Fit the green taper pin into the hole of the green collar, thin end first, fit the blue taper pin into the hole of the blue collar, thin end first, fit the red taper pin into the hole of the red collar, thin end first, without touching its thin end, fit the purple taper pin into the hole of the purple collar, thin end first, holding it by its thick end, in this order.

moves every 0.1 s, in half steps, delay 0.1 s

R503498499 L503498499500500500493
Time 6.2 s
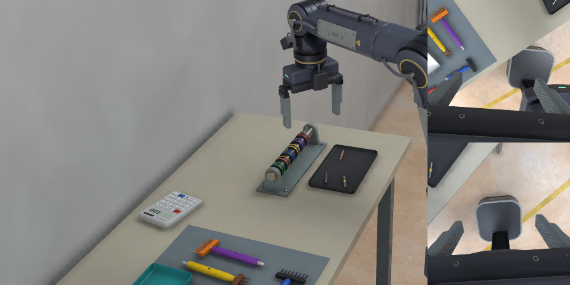C528 R628698658500600500593500537110e694621620 L541675597500600500593500537110e585618532

L502500505
L501506513500502500471
L500514532502502501500
L498522551502504501460
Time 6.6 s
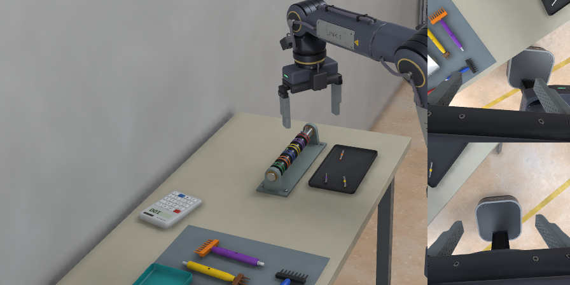C528 R628698658500600500593500537110e694621620 L540677600500600500593500537097e583618534

L494532571502504501460
L493540586502506501463
L494544593504506502500
L494546593504506502500
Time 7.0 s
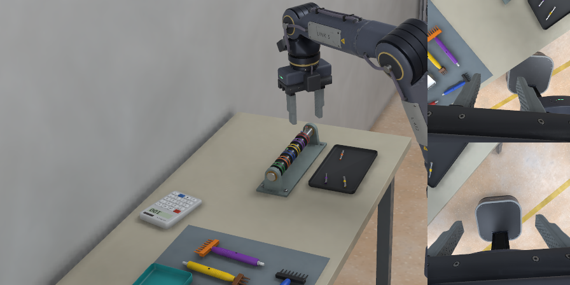C528 R628698658500600500593500537110e694621620 L539685617500600501594500533046e576620548

L494550593504506502500
L494552593504506502500
L493554590504506502500
L494556588504506502500
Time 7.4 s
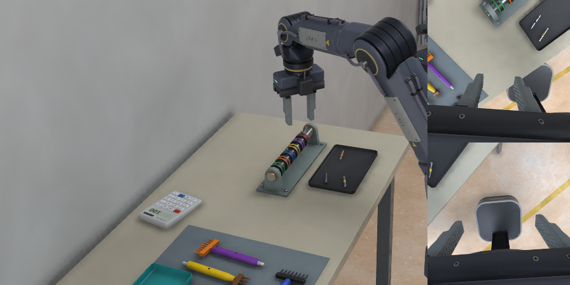C528 R628698658500600500593500537110e694621620 L537696637500600503596500529046e570625565

L493558586504506502500
L494560584
L494564584502504501500
L493564581504506502500
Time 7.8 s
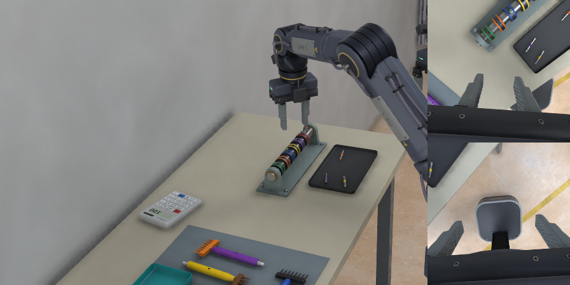C528 R628698658500600500593500537110e694621620 L536709655499600504597499525046e565634581

L493566581504506502500
L493566579504506502500
L496564574
L496554561504504502500
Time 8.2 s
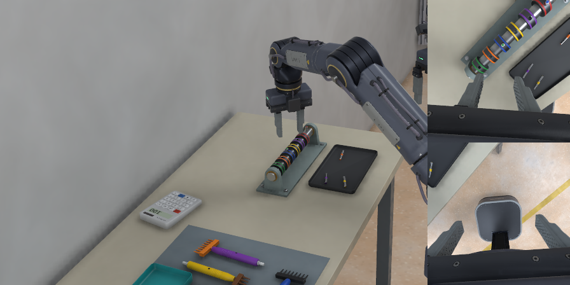C528 R628698658500600500593500537110e694621620 L534723672499600506598499522046e563647597

L496540546
L498526532
L499514517502502501500
L501506509
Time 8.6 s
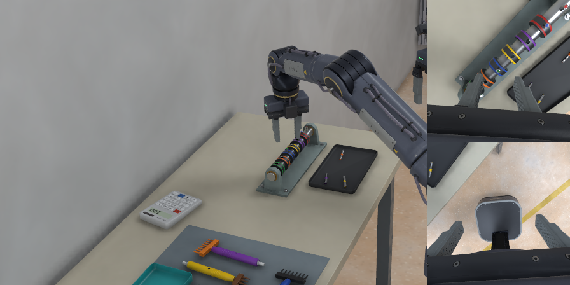C528 R628698658500600500593500537110e694621620 L533730679499600507598499520046e563655604

L500502504
hold
R501500498
hold
hold
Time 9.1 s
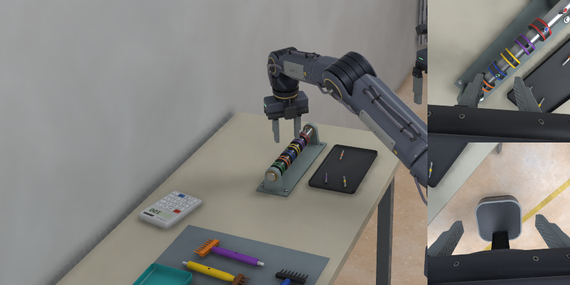C528 R628698658500600500593500537110e694621620 L533731680499600507598500519046e563656604

hold
hold
L504496495
hold
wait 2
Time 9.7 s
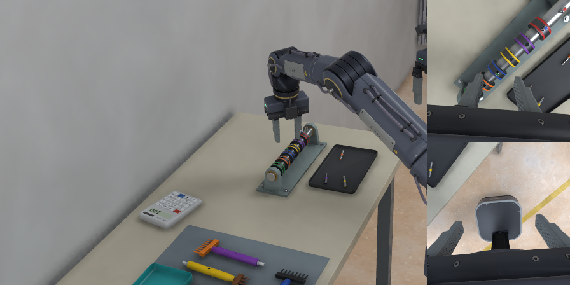C528 R628698658500600500593500537110e694621620 L533730680499600507598500519046e563655604

L501506498499500502487
L501514498499500502471
L501526498
L500532496500500500470
L500530496
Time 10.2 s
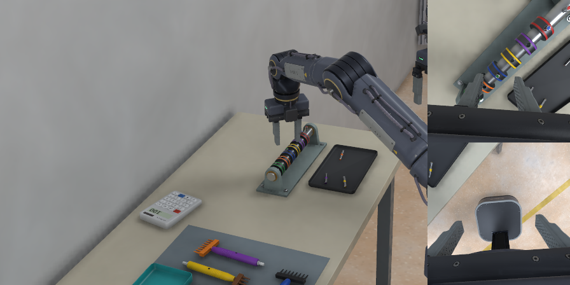C528 R628698658500600500593500537110e694621620 L533735680498600507598500519046e563657605

L501518498
L501508498
L501504498
hold
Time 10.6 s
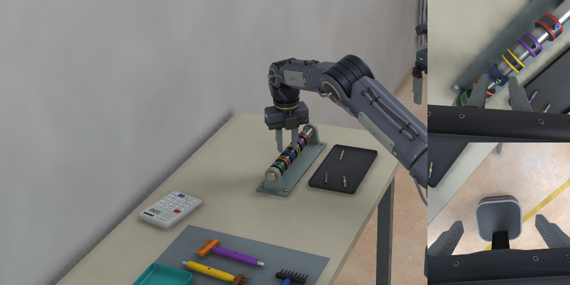C528 R628698658500600500593500537110e694621620 L533739679498600507598500520016e562658605

hold
hold
L503498499500500500484
hold
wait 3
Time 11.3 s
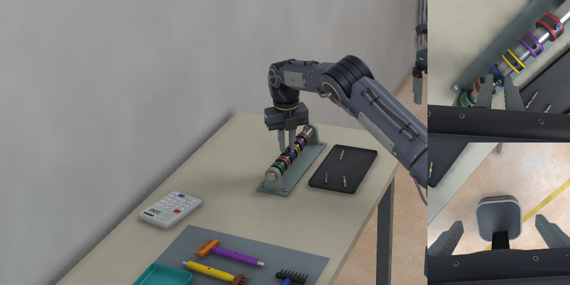C528 R628698658500600500593500537110e694621620 L533739680499600507598500519006e562658605

hold
L503494497
L503488497
L503478497
L503466497
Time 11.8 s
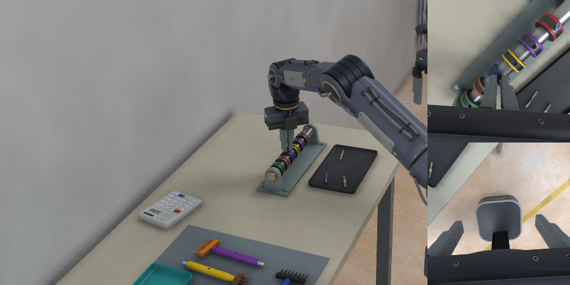C528 R627698658500600500593500537110e694621620 L533738680498600507598500520006e562657605

L503458499
L503454499
L501458498
L501466498
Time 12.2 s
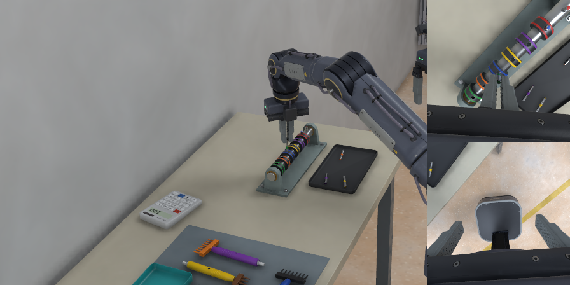C528 R628698658500600500593500537110e694621620 L533730679499600507598500519006e563655604

L500476494
L497484486
L486490471
L475496451
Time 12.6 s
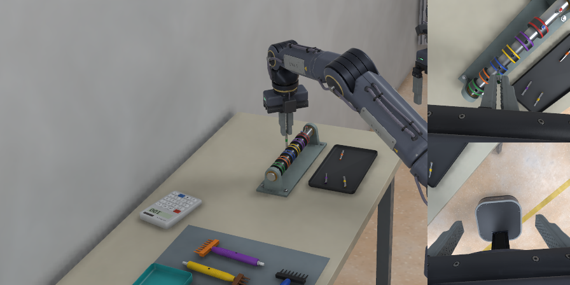C528 R628698658500600500593500537110e694621620 L532725678498600507598500519006e563652601

L469498438
L469498438
L477502451
L486510471
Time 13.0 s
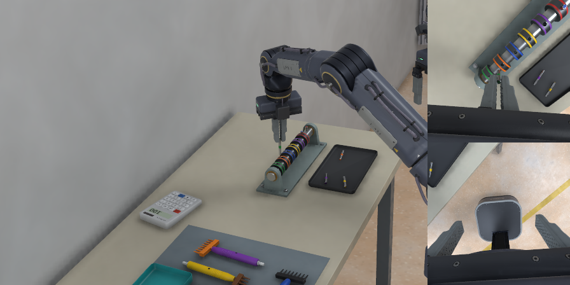C528 R628698658500600500593500537110e694621620 L526725666498600507598500519006e560646593

L495512487
L500508494
L503504497
L503500499
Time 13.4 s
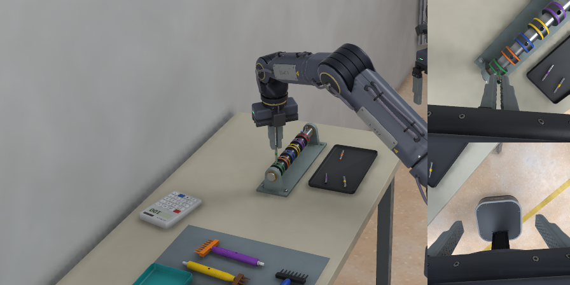C528 R627698658500600500593500537110e694621620 L524728664499600507598500519006e559646592

hold
hold
L503500499
L503504499
L501508498499500497500
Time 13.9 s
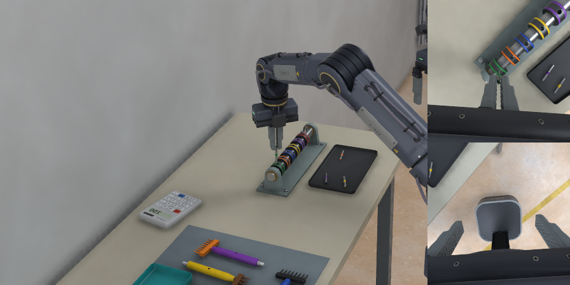C528 R628698658500600500593500537110e694621620 L525728664499600507598500519006e559647592

L501510498
L501510498500500500500
L503510499
L503510499
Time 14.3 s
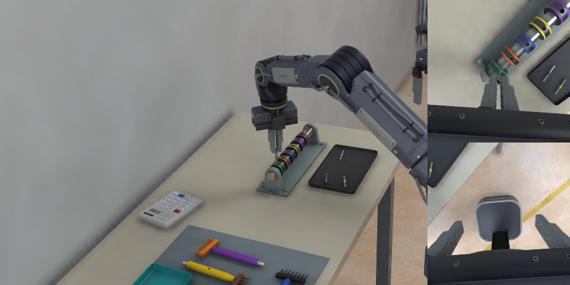C528 R627698658500600500593500537110e694621620 L524730664499600506598499519006e558648593

L503510499
L501510498
L503510497
L503510497
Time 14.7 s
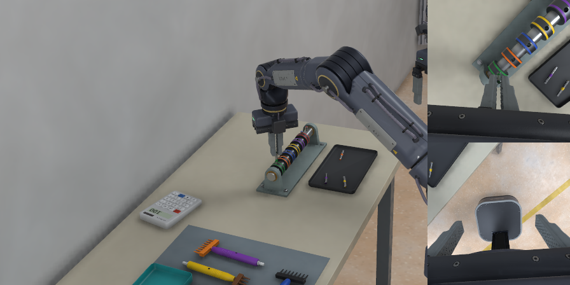C528 R628698658500600500593500537110e694621620 L524733664499600506598500519006e558649593

L503510499
L503510499
L503510499
L503510499
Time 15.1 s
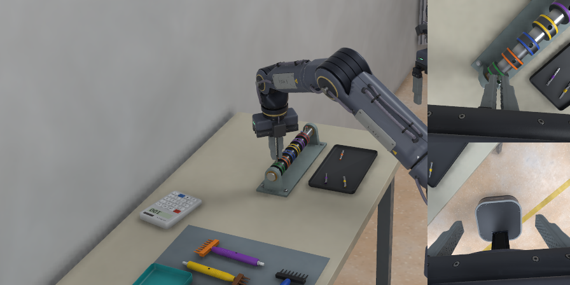C528 R627698658500600500593500537110e694621620 L524735664499600506598499519006e558649594

L503510499
L503510499
L503510499
L503510499
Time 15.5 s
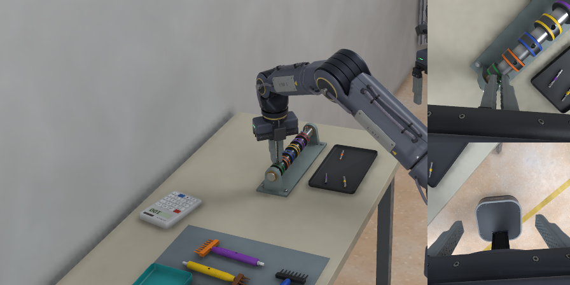C528 R628698658500600500593500537110e694621620 L524738664499600506598500520006e557650594

L503506499
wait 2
L503500499
L503498499500500500510
hold
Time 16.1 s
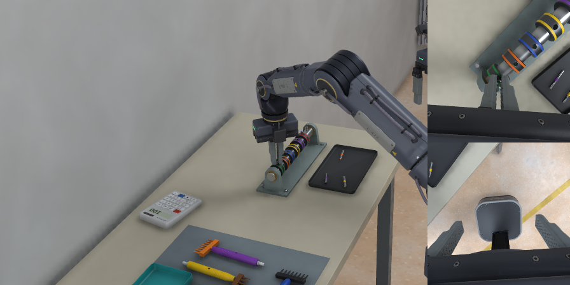C528 R628698658500600500593500537110e694621620 L524739664499600506598500520006e557651594

hold
hold
hold
hold
L502484501
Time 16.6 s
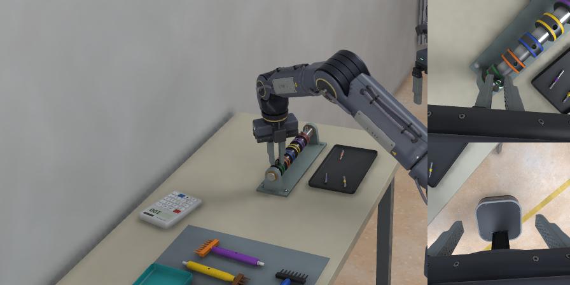C528 R628698658500600500593500537110e694621620 L524739664499600506598500520016e557651595

L507474509504500502500
L522476537510500502500
L539486568518500503500
L549494591522500505500
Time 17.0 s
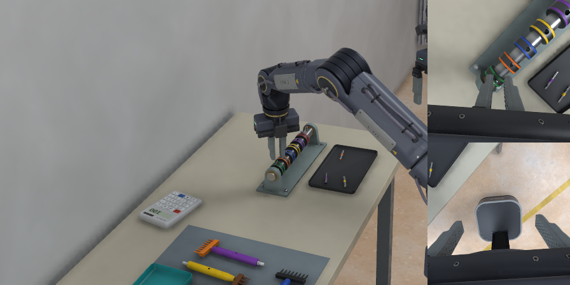C528 R628698658500600500593500537110e694621620 L527735669498599511598499520016e559650596

L554496600524500505500
L555496603526500506500
L554496600526500506500
L549496591524500505500
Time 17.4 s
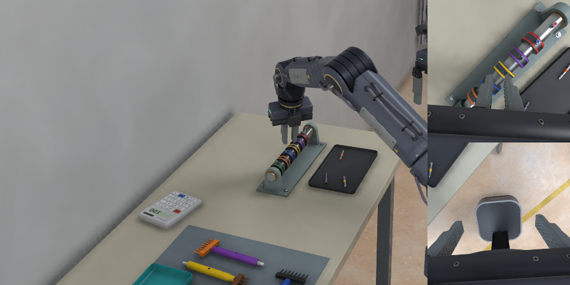C528 R628698658500600500593500537110e694621620 L538735690495596527598500519016e565653604

L545500581522500505500
L529508551516500504500
L515518526
L504516506
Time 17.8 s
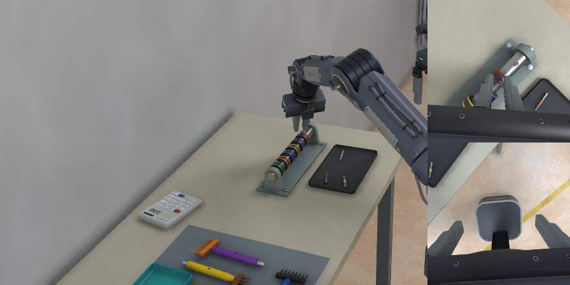C528 R628698658500600500593500537110e694621620 L546736704492592539598500519016e569657609

L500510500
hold
L502500496
hold
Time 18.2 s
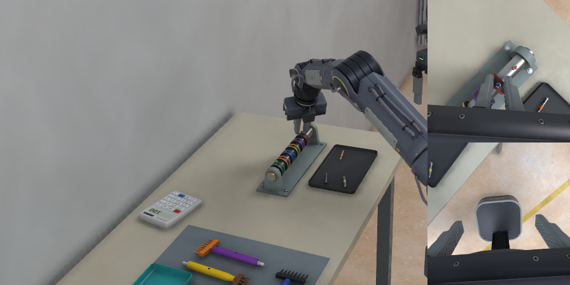C528 R628698658500600500593500537110e694621620 L546738705492591540598500519016e568658610

hold
L501498498500500500484
hold
hold
hold
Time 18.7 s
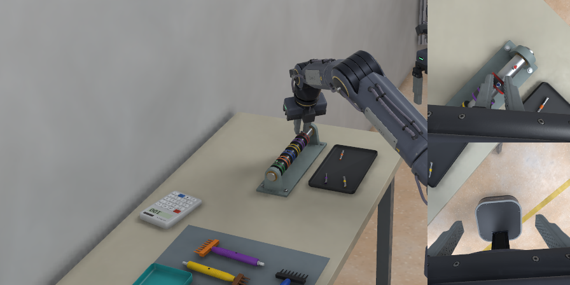C528 R628698658500600500593500537110e694621620 L546738705492591540598500519007e568658610

hold
hold
L503496499
L503490499
L501484498
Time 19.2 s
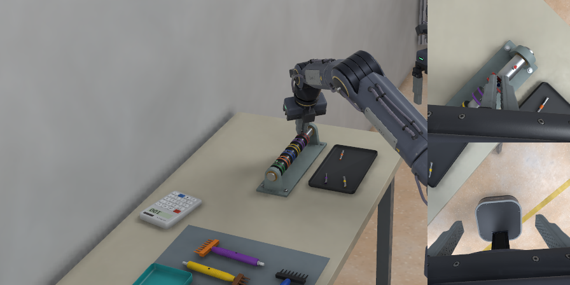C528 R628698658500600500593500537110e694621620 L546738705492592539598500520006e569658610

L501472498
L501462498
L503456499
L503456499
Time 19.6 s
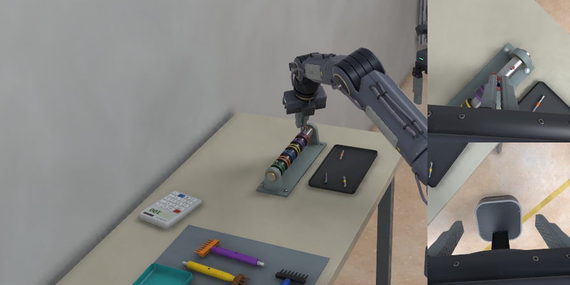C528 R628698658500600500593500537110e694621620 L546731705492592540598500519006e569655608

L503462499
L502470496
L497482490
L491488479
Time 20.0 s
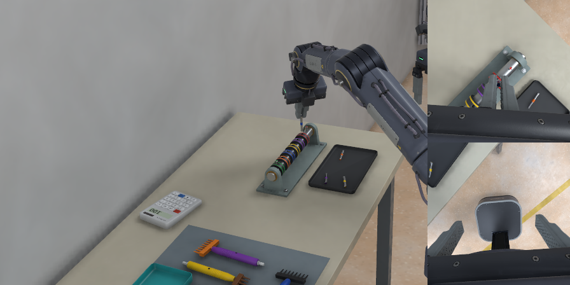C528 R628698658500600500593500537110e694621620 L545725704492591540598500519006e570653607

L482494460
L472496443
L462498428e466470445
L459498421
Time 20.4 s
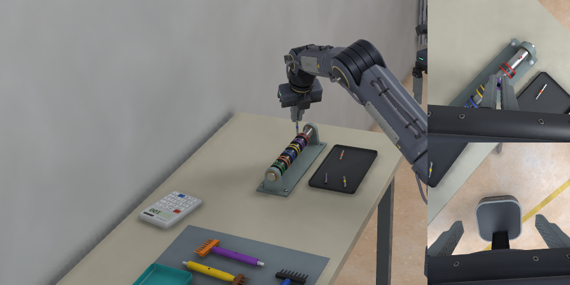C528 R628698658500600500593500537110e694621620 L540724694492591540598500519006e565647598

L463498426
L472500443
L484506465
L493512480
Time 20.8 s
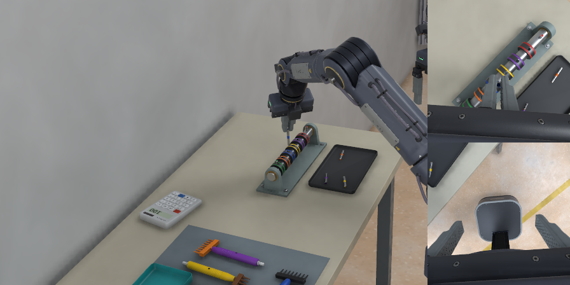C528 R628698658500600500593500537110e694621620 L533725682492591540598500519006e561642589

L499510493
L500506496
L501502498
hold
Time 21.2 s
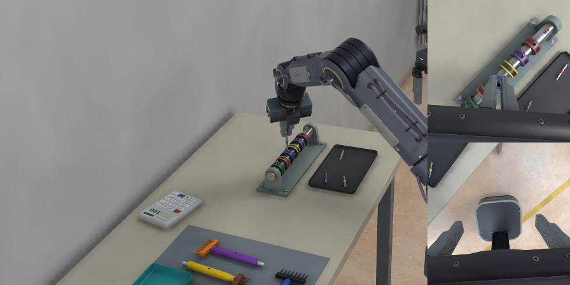C528 R628698658500600500593500537110e694621620 L533727681492591540598500519006e560642589

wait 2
L503500499
L503504499502500501500
L503508499
L501510498
